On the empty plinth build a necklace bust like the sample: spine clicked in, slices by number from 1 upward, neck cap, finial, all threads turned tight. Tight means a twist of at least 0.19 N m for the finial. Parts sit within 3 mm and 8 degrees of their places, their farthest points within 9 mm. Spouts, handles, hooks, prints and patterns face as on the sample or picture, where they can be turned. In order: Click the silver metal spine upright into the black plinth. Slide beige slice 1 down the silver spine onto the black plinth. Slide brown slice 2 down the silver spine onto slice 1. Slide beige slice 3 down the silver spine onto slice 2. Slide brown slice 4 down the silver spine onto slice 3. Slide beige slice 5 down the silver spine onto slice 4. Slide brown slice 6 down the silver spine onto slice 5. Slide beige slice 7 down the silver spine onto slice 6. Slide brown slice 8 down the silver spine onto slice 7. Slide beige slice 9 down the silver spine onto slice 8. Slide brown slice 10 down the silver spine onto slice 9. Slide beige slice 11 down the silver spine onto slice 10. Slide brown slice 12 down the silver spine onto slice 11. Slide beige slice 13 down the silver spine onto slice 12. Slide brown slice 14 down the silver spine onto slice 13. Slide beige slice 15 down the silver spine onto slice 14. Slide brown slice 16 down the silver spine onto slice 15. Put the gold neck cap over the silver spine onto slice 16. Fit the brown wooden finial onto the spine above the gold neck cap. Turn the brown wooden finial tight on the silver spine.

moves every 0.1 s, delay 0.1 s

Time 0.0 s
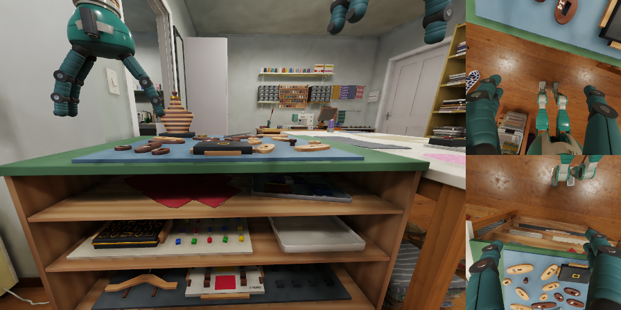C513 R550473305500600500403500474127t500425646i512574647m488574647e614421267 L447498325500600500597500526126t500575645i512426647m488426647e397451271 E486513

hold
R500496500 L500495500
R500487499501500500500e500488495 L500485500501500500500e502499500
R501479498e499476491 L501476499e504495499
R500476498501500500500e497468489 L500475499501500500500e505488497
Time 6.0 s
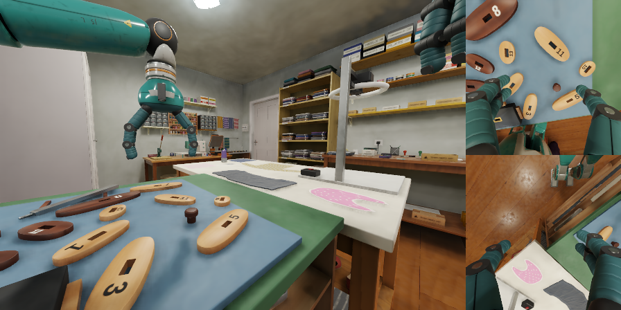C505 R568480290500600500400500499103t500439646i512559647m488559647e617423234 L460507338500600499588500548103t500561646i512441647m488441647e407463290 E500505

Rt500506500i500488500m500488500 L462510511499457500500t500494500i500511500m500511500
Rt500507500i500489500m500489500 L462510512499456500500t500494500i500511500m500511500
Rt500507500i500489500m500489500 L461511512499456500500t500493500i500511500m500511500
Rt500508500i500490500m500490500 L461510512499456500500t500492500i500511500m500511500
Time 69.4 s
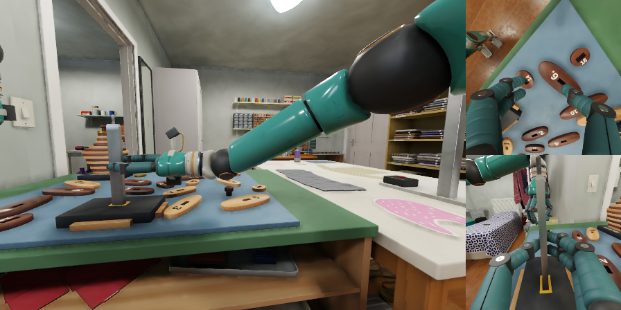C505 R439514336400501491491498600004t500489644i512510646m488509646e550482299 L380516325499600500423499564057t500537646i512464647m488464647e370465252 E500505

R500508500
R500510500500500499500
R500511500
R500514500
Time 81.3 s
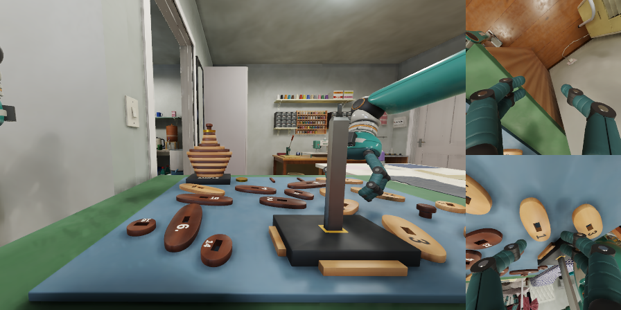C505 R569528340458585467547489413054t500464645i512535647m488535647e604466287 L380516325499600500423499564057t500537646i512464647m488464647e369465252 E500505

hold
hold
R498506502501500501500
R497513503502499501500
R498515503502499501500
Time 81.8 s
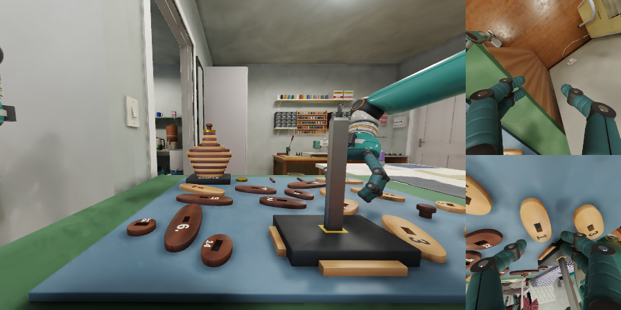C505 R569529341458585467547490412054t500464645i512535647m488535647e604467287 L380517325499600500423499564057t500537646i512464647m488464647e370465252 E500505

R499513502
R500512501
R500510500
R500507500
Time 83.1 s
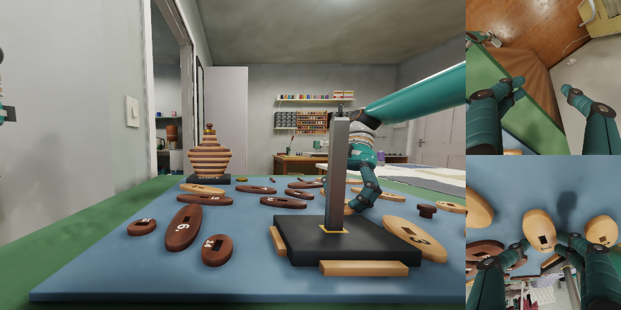C505 R568535342458585468548491413040t500470646i512528647m488525647e603470288 L380517325499600500423500564057t500537646i512464647m488464647e370465252 E500505

hold
Rt500509498i500493499m500496499
hold
R500500499i500493498
R500496499i500492498
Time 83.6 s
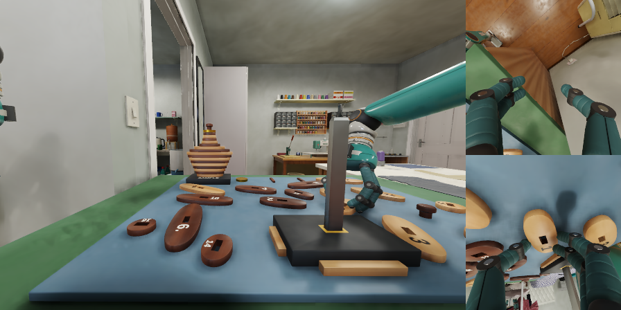C505 R568536342458585468548490413037t500472645i512528647m488522646e603471288 L380517325499600500423499564057t500537646i512464647m488464647e370465252 E500505

R500484499499499500500t500506499
R499470499500496500500t500503500i500494499m500501501e497484501
R496458497500484500500t500502500m500502501e486479506
R492451494500470500500e474479511
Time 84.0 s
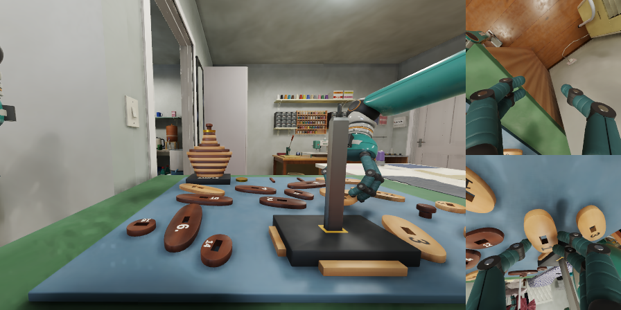C505 R568527341460585465552490415037t500472646i512529647m488522646e602467288 L380516325499600500423499564057t500537646i512464647m488464647e369465252 E500505

R489452491500461500500t500504499m500501500e467481514
R487452490500457500500i500494499e464479513
R488459490499459499500t500505498m500499499e462472508
R490465491499463499500t500506498i500493498m500498499e463464503
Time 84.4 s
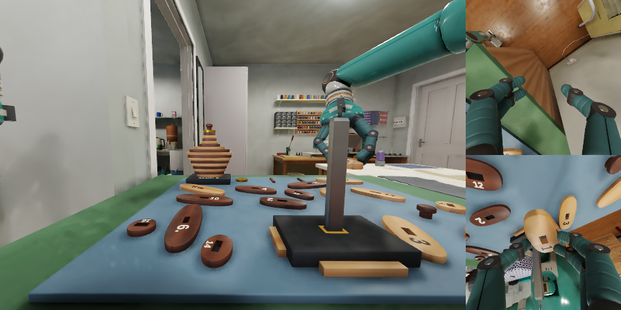C505 R564506337485585450590490457038t500472646i512529647m488523646e590458293 L380517325499600500423499564057t500537646i512464647m488464647e369465252 E500505

R491464491500465500500t500504499i500494499m500499500e465456497
R490460489499460500500t500503500m500501501e465453490
R488455487499456500500e469454484
R486456485500454500500m500501500e480456481
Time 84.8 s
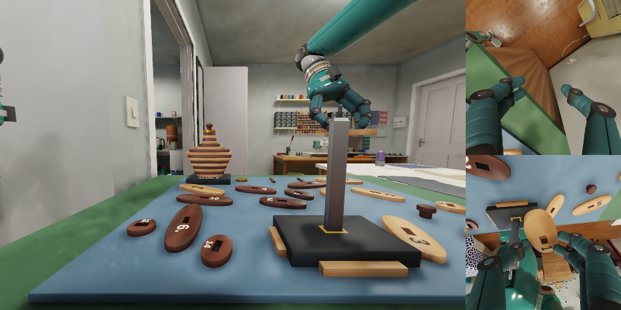C505 R560490332516585450599489513038t500472646i512529647m488523646e574440292 L380517325499600500423499564057t500537646i512464647m488464647e370466252 E500505

R484461482500453500500e492460477
R480468477500454500500e500462474
R476482471499454500500e505468474
R473492466499455501500e507471473
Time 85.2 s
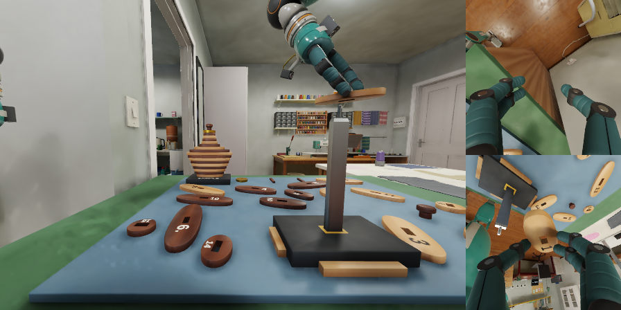C505 R553475324545585471568489572038t500472646i512529647m488523646e570423282 L380517325499600500423499564057t500537646i512464647m488464647e370466252 E500505

R473502465499459501500t500505499
R477511471500468500500i500493499m500499500
R484515480500478501500t500506498m500498499
R493513490499490501500
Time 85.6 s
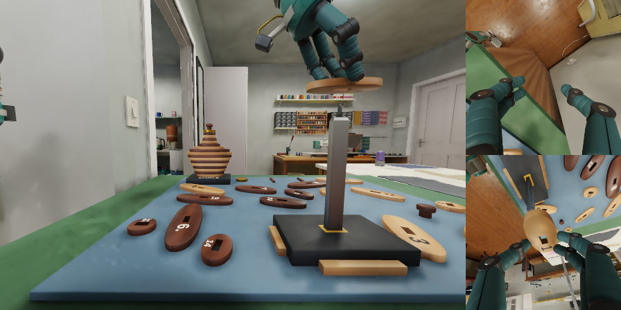C505 R543476311554584499520489597038t500472646i512529647m488523646e573413273 L380516325499600500423499564057t500537646i512464647m488464647e370465252 E500505

R498506497t500504499m500499500
R500502500t500502500i500494499m500502501
hold
R501500500500500500500t500503499
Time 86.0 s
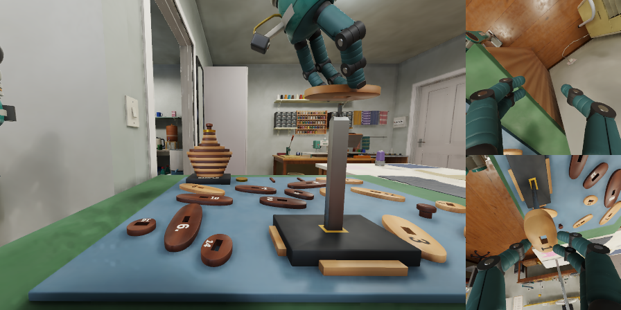C505 R542479310553585501515489598038t500472646i512529647m488523646e573413272 L380516325499600500423499564057t500537646i512464647m488464647e369465252 E500505

hold
R500501500
R498504499499500500500
R498507498
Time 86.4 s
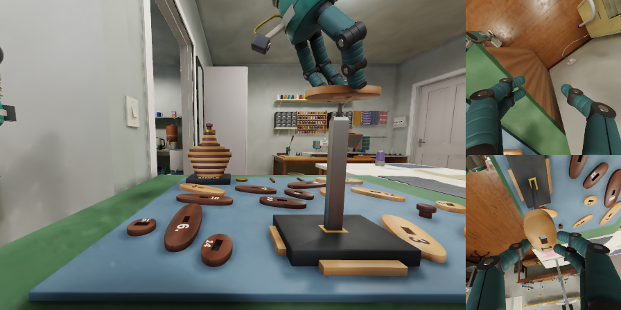C505 R542479310553585501515489598038t500471646i512529647m488524646e573413272 L380516325499600500423499564057t500537646i512464647m488464647e369465252 E500505

R498506498
R499506499
R500512500
R500519500
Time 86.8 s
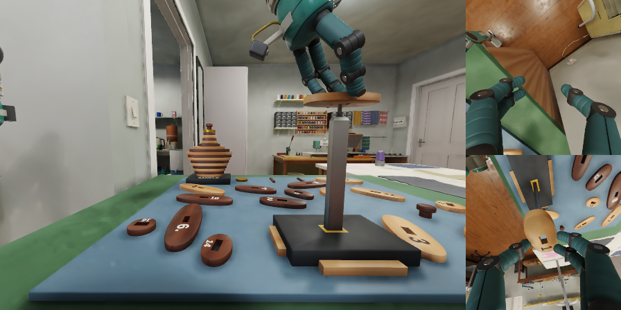C505 R542482309553585501515490598038t500471646i512529647m488524646e573414273 L380516325499600500423499564057t500537646i512464647m488464647e370465252 E500505

R500522500e496505506
R500526500e495506507
R500536499e496512512
R500547499e494518517
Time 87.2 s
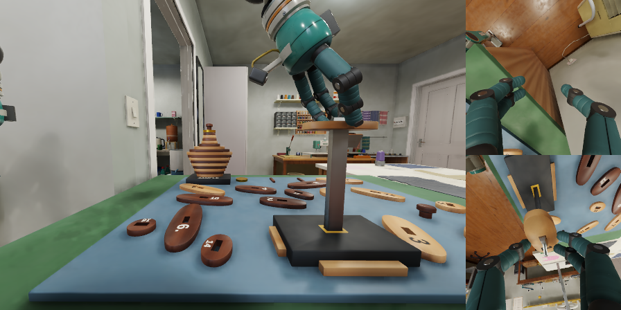C505 R542493309553585501515490598038t500471646i512529647m488524646e572416276 L380516325499600500423499564057t500537646i512464647m488464647e370465252 E500505

R500555499e491521519
R500557499t500504499i500493498m500499499e490524520
R500555498499500501500t500505499e490525519
R500548498i500492498m500498499
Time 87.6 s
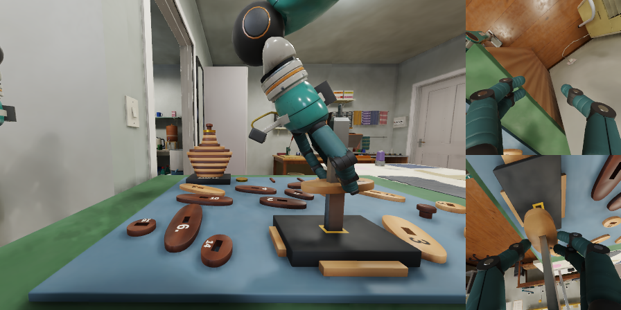C505 R542516310554584500515490598038t500472645i512529647m488523646e568425284 L380517325499600500423499564057t500537646i512464647m488464647e370465252 E500505

R500536498t500506499i500491498
R500523499t500503499i500494499
R500510499t500500499i500498500m500501500
Rt500498500i500501500m500502500
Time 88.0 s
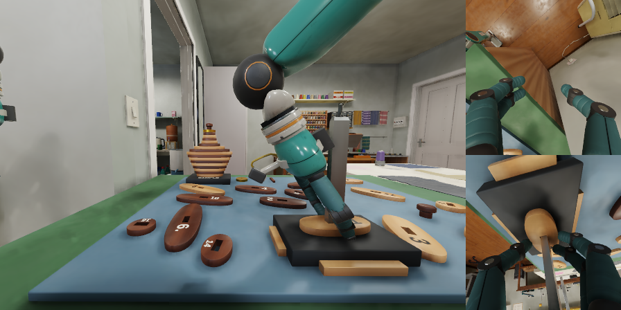C505 R542530310553585500515490598036t500473645i512530647m488522645e565433290 L380516325499600500423499564057t500537646i512464647m488464647e370465252 E500505

Rt500497500i500502500m500504500
Rt500496500i500503500m500504500
Rt500494500i500505500m500508500
R500500500t500492500i500507500m500508501
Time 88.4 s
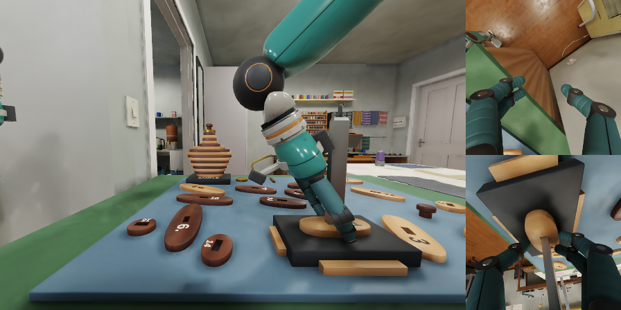C505 R542530309553585500515490598042t500470645i512532647m488526645e565434290 L380517325499600500423499564057t500537646i512464647m488464647e370465252 E500505

Rt500492501i500507500m500507501
Rt500492501i500503500
Ri500498500
Rm500502500
Ri500497500
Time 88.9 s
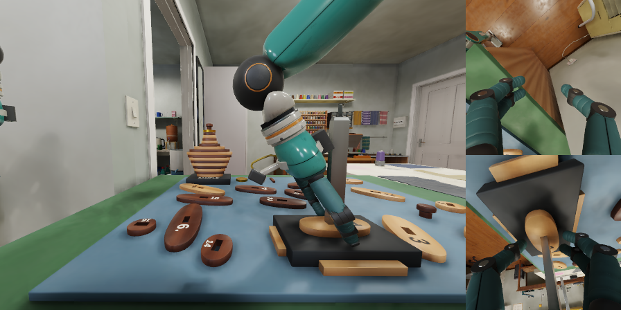C505 R542530309553585500515491598055t500464645i512538647m488534646e565434290 L380517325499600500423499564057t500537646i512464647m488464647e370465252 E500505

Rm500501500
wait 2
R489493500t500495501i500501500m500501500
R477485502
R470479510501502500500t500499500
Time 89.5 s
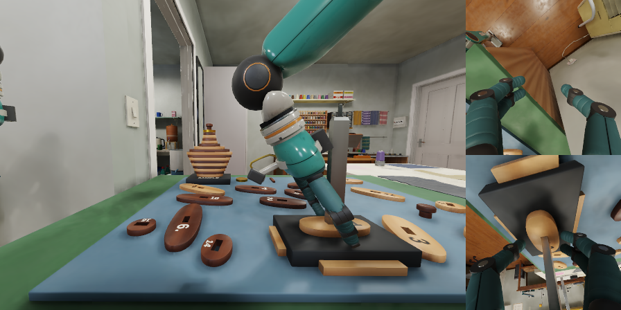C505 R540529309553585500515491598057t500461646i512535647m488535646e564434290 L380516325499600500423499564057t500537646i512464647m488464647e369465252 E500505

R471479520501505499500t500503499
R485487541500508499500e481511505
R502496558500511500500e487522511
R510502561501512500500
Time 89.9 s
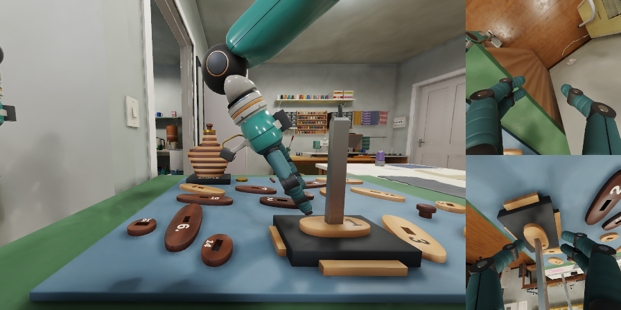C505 R529521319553585497521490597057t500462645i512536647m488535646e555435291 L380516325499600500423499564057t500537646i512464647m488464647e370465252 E500505

R510503556501511500500
R508508547501509500500
R506516537501507500500
R504517524501504499500
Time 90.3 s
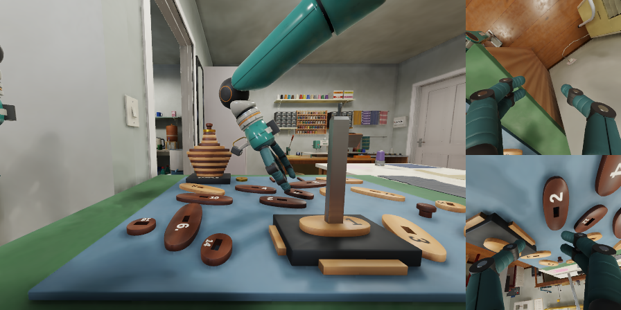C505 R533522342551585488538491592057t500462645i512536647m488535646e549450296 L380516325499600500423499564057t500537646i512464647m488464647e369465252 E500505

R502511511
R501504503
hold
hold
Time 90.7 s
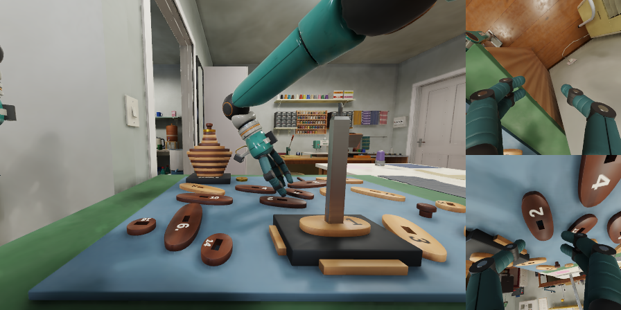C505 R534527348551585486541490591057t500462645i512536647m488535646e545458298 L380516325499600500423499564057t500537646i512464647m488464647e369465252 E500505

hold
R500507500499500500500
R500514499498500501500
R500517499
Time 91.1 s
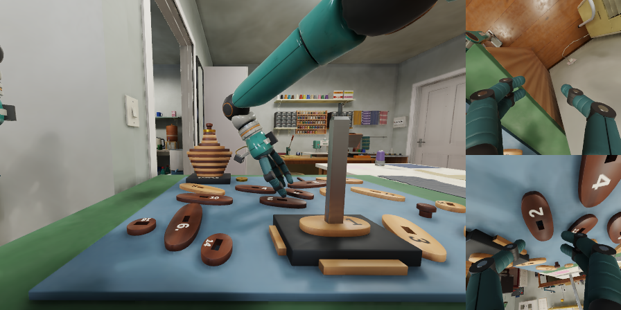C505 R534528348551585486541490591057t500462645i512536647m488535646e545459298 L380516325499600500423499564057t500537646i512464647m488464647e369465252 E500505

R500513500
R499512500e495506499
R499510500
R500506500
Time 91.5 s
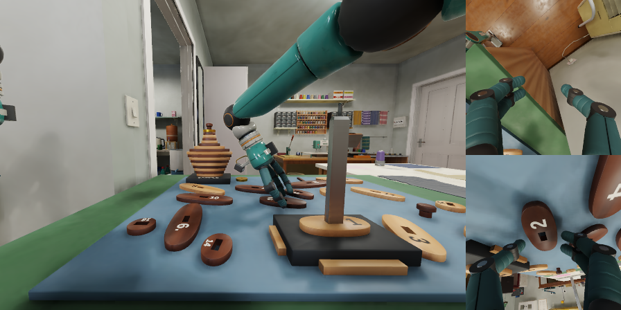C505 R534535348551585485541492591057t500462645i512536647m488535646e544463298 L380516325499600500423499564057t500537646i512464647m488464647e369465252 E500505

hold
hold
R500503500501500500500t500504501i500496500m500496500
R500502499502500499500t500512500i500488500m500488500
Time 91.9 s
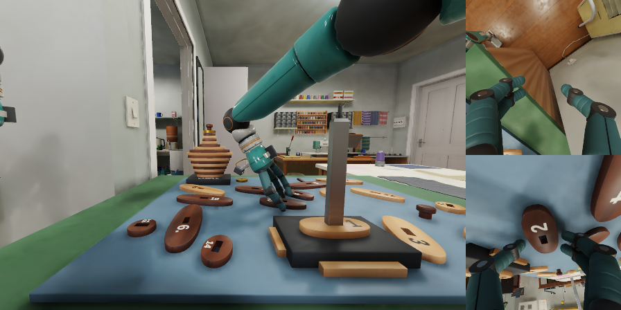C505 R534536348551585485541491591056t500463645i512536647m488535646e544464298 L380517325499600500423499564057t500537646i512464647m488464647e370466252 E500505

hold
Rt500512500i500489500m500494500
Rt500504499i500499499
R502503502t500506498i500496498m500499499
Rt500507498m500498499
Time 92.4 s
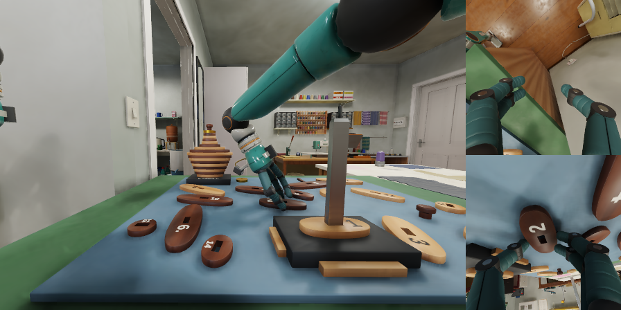C505 R533536347551585486541490591042t500468646i512528647m488525646e544463298 L380517325499600500423499564057t500537646i512464647m488464647e370466252 E500505

Rt500509498i500494499m500497499
hold
R502500502
R501496502
R501485501501499500500
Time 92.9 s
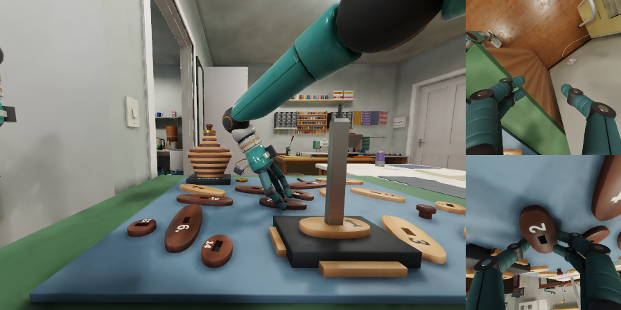C505 R534535348551585486541490591039t500470645i512529646m488522645e544463298 L380517325499600500423499564057t500537646i512464647m488464647e370466252 E500505

R500472499501496500500t500506499i500492498m500499500
R500462496500484500500
R501458492500471500500e521446488
R501460489500462500500e529443483
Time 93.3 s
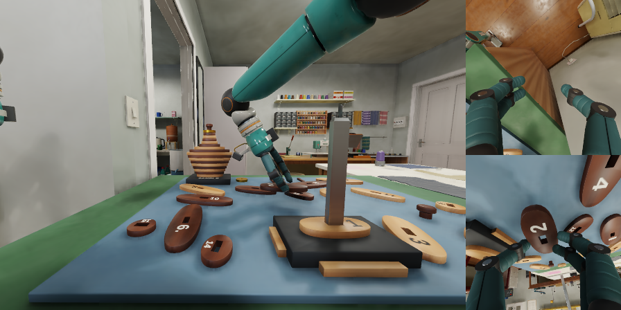C505 R534523347553585495525490596038t500471645i512529647m488522645e548454297 L380517325499600500423499564057t500537646i512464647m488464647e370466252 E500505

R502464488500457500500e534449480 Le500501500
R502467488499455500500e539455477
R502466487499455501500e542461475
R503466487499456500500
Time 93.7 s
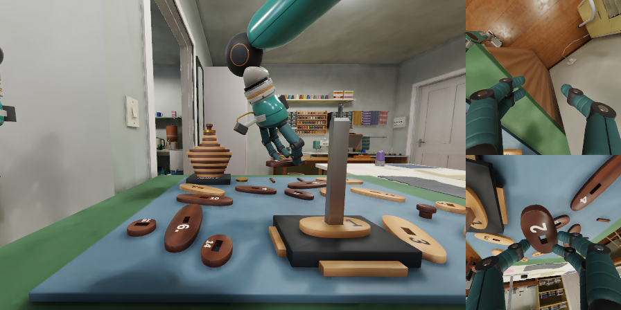C505 R535507343545585528463489592038t500471645i512529647m488522645e562431288 L380517325499600500423499564057t500537646i512464647m488464647e370466252 E500505

R504467488500456500500
R504466489500455500500
R504467489500456500500e555493470
R505466490500456500500e554500469
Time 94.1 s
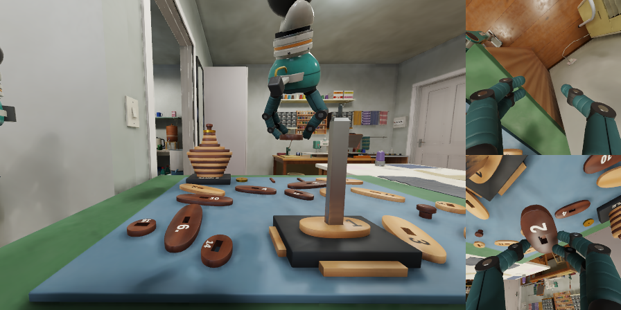C505 R536493338519585550414489550038t500471645i512529647m488522645e584421277 L380517325499600500423500564057t500537646i512464647m488464647e370466252 E500505

R504466490500455500500e552508471
R505468490500455500500e547515474
R505471489500456499500e541523481
R506478486500456499500
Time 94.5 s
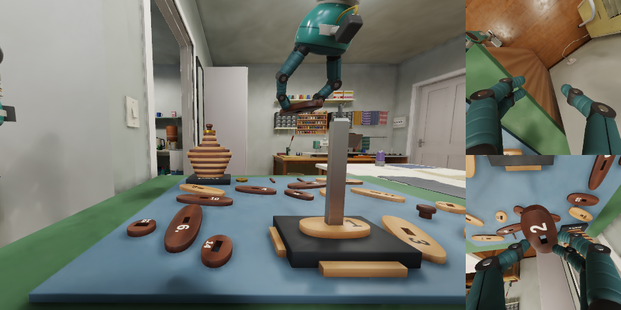C505 R537479334484585551402489487038t500471645i512529647m488522645e606424264 L380517325499600500423499564057t500537646i512464647m488464647e369465252 E500505

R508483481500455499500
R508490475500455500500
R508497472500455500500
R507502471500456499500e511511494
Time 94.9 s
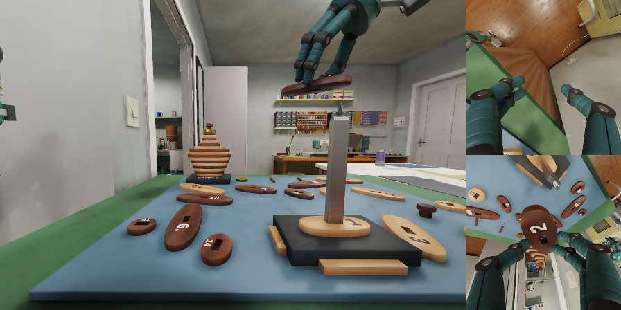C505 R539472324456585530431489429038t500471645i512529647m488522645e619434258 L380516325499600500423499564057t500537646i512464647m488464647e369465252 E500505

R506505472500459500500
R504511477500466500500
R504517483500475500500
R502513491500487500500t500505499
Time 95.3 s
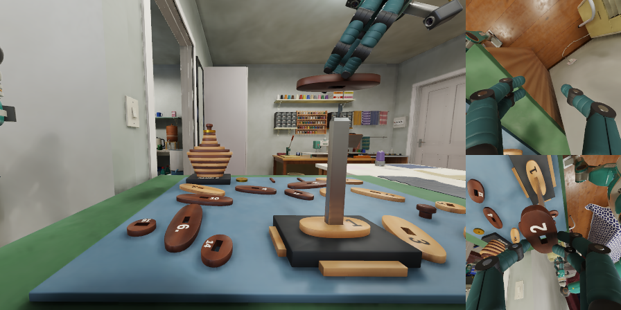C505 R541476312447585503478489403038t500471645i512529647m488522645e623439257 L380517325499600500423499564057t500537646i512464647m488464647e370466252 E500505

R501507497t500503500i500494499m500502501
Rt500502500i500495499m500503501
hold
hold
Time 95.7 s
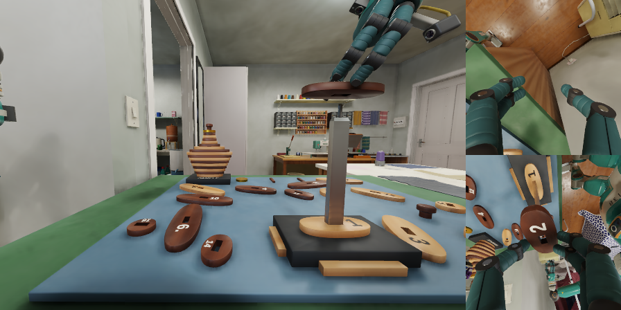C505 R542479310447585499485489402040t500470646i512529647m488523646e623441258 L380517325499600500423499564057t500537646i512464647m488464647e370466252 E500505

R499506500501500499500
R498512499t500504499i500494499
R499517499t500505499m500499500
R500520499i500493499
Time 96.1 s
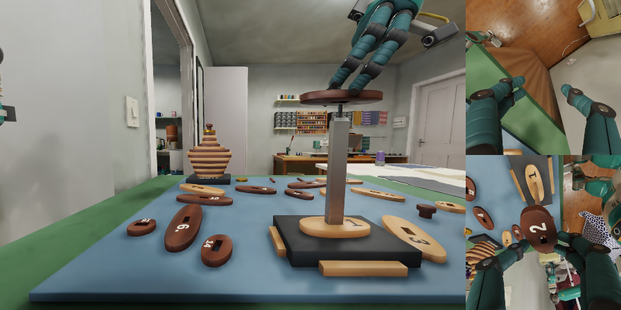C505 R541482310448585499485490402040t500470645i512529647m488524646e623441258 L380517325499600500423499564057t500537646i512464647m488464647e370466252 E500505

R501521500t500506499m500498500
R500522500t500505499e502504500
R500531499t500503500i500495499m500501500e502506501
R500542499e502509503
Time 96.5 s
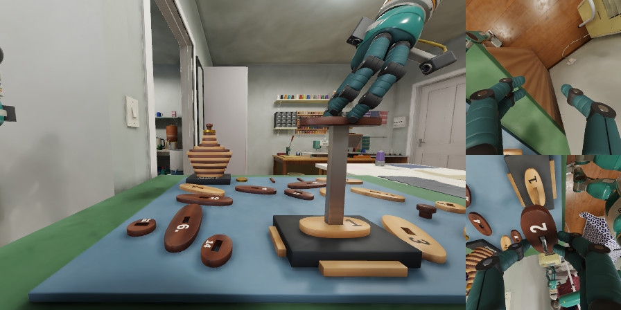C505 R541492310448585499485490402039t500470645i512529647m488523646e624444258 L380517325499600500423499564057t500537646i512464647m488464647e370466252 E500505

R500551500e502511505
R500554500t500503499
R500554499
R500548499
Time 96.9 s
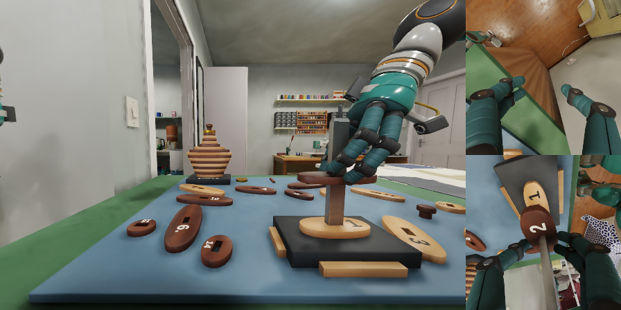C505 R541514310448585499485490402040t500470646i512529647m488524646e625449260 L380517325499600500423499564057t500537646i512464647m488464647e370466252 E500505

R500537499
R500524500i500496499e498507505
R500512500t500501500i500499500e499502503
Rt500499500i500501500m500501500e499500500
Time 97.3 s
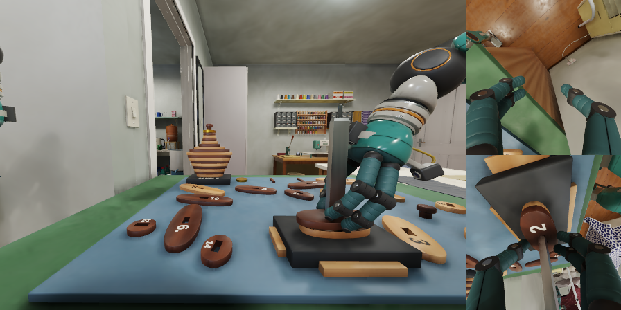C505 R541528310448585499485490402040t500469646i512529647m488524646e625454264 L380517325499600500423499564057t500537646i512464647m488464647e369466252 E500505

Rt500498500i500502500m500502500
Rt500496500i500503500m500504500
Rt500495500i500505500m500505500
Ri500505500m500509500
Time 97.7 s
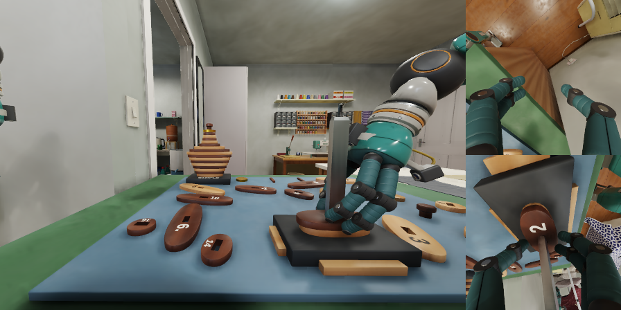C505 R541528310448585499485490402046t500467646i512532647m488527646e625454264 L380516325499600500423499564057t500537646i512464647m488464647e370465252 E500505

Rm500508500
hold
hold
hold
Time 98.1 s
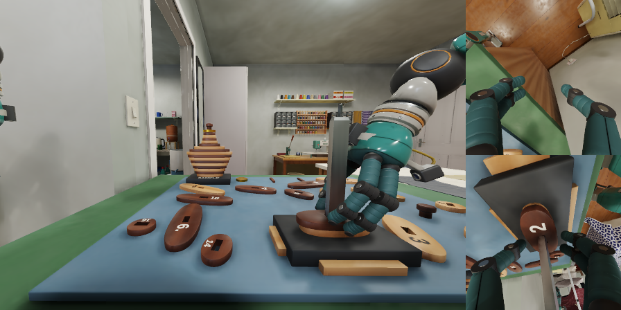C505 R541528310448585499485490402055t500464646i512536647m488535646e625454264 L380516325499600500423499564057t500537646i512464647m488464647e370465252 E500505

hold
R510494500 L512500494
R520488500 L525500488
R530483500 L538499481
R536481500 L548500477
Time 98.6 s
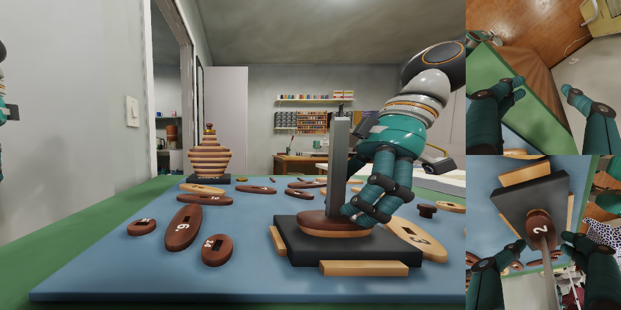C505 R547525310448585499485490402055t500464646i512536647m488535646e627454261 L387516322499600500423499564057t500537646i512464647m488464647e369465250 E500505

R544484501 L552500475
R550489501e512496471 L551499475
R554493500 L542499479
R552495500 L532500484
